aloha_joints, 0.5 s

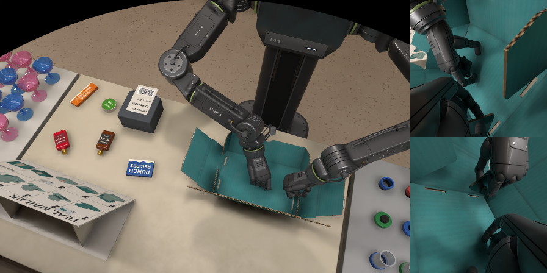R joints 68 27 -91 99 42 -53 45, 506 21 0, 2 1 -100, 77 64 2, 25, tips 14 14 90, 13 67 91, 6 37 62, -9 34 56, -18 33 50. L joints 94 42 -115 99 87 -35 -36, 538 129 36, 33 20 -92, -8 98 19, 0, tips 12 -27 91, 17 -39 90, 6 -38 49, -9 -36 46, -19 -36 42. Torso joints 690. Base. Camera 904 -6 942, -45 -18 -87, -34 94 -2
[1.639, 0.735, -2.014, 1.729, 1.526, -0.617, -0.625, 0.00, 0.012, -0.027, 0.091, 0.017, -0.039, 0.090, 0.006, -0.038, 0.049, -0.009, -0.036, 0.046, -0.019, -0.036, 0.042, 1.186, 0.464, -1.590, 1.736, 0.739, -0.923, 0.788, 0.31, 0.014, 0.014, 0.090, 0.013, 0.067, 0.091, 0.006, 0.037, 0.062, -0.009, 0.034, 0.056, -0.018, 0.033, 0.050, 0.690, 0.000, 0.000, 0.000]

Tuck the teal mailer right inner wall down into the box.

[1.611, 0.726, -2.011, 1.697, 1.560, -0.614, -0.666, 0.00, 0.017, -0.046, 0.081, 0.020, -0.027, 0.079, 0.005, -0.037, 0.053, -0.009, -0.036, 0.046, -0.018, -0.035, 0.042, 1.180, 0.464, -1.595, 1.725, 0.738, -0.912, 0.780, 0.33, 0.010, 0.013, 0.092, 0.013, 0.066, 0.092, 0.006, 0.037, 0.061, -0.009, 0.034, 0.056, -0.017, 0.033, 0.050, 0.689, 0.000, 0.000, 0.000]
